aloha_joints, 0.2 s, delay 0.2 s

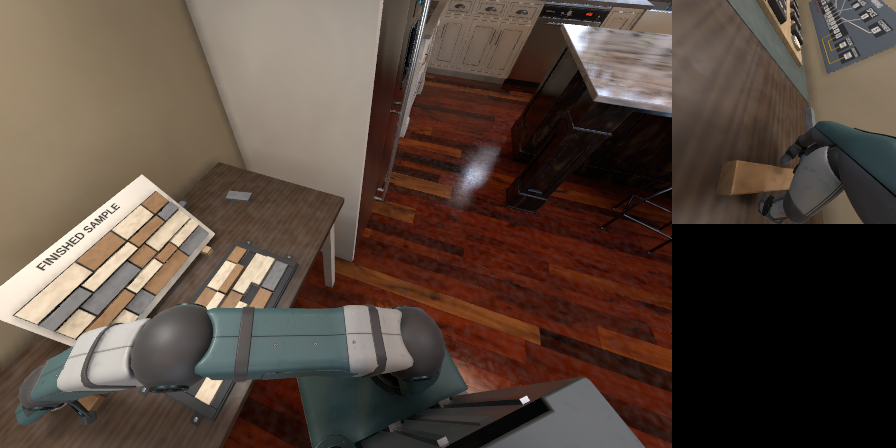R joints -76 64 62 11 -35, 256 734 849, 38 8 -92, -22 98 0, 32, tips 15 15 124, 15 79 125, 6 44 75. Torso joints 629. Base. Camera 10 149 1573, 57 -20 -80, -33 -94 0
[-1.319, 1.117, 1.089, 0.195, -0.610, 0.33, 0.015, 0.015, 0.124, 0.015, 0.079, 0.125, 0.006, 0.044, 0.075, 0.629, 0.000, 0.000, 0.000]

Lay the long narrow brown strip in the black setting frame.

[-1.305, 1.155, 0.989, 0.322, -0.336, 0.33, 0.015, 0.015, 0.124, 0.015, 0.080, 0.125, 0.006, 0.044, 0.074, 0.629, 0.000, 0.000, 0.000]
